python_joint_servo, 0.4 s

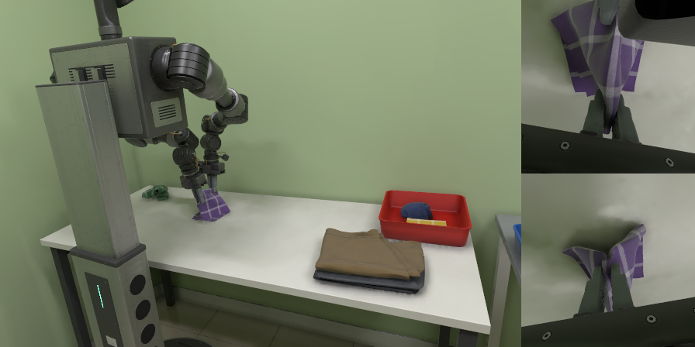R joints 64 -8 -99 55 -74 -12 -27, 461 20 107, -12 0 -99, 0 -100 0, 10. L joints 47 9 -89 96 -77 -51 159, 369 20 90, 16 -11 -98, -14 -99 8, 11. Torso joints 930. Base. Camera -743 -928 636, 83 48 -30, 48 -87 -8
right.servo_j([1.121, -0.135, -1.728, 0.968, -1.292, -0.203, -0.467])
right.gripper.move(0.010)
left.servo_j([0.821, 0.164, -1.548, 1.668, -1.339, -0.888, 2.777])
left.gripper.move(0.011)
torso.move(0.930)
base.move(0.000, 0.000, 0.000)

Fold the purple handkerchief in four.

right.servo_j([1.162, -0.100, -1.760, 1.122, -1.274, -0.247, -0.351])
right.gripper.move(0.005)
left.servo_j([0.807, 0.177, -1.599, 1.694, -1.228, -1.019, 2.739])
left.gripper.move(0.006)
torso.move(0.931)
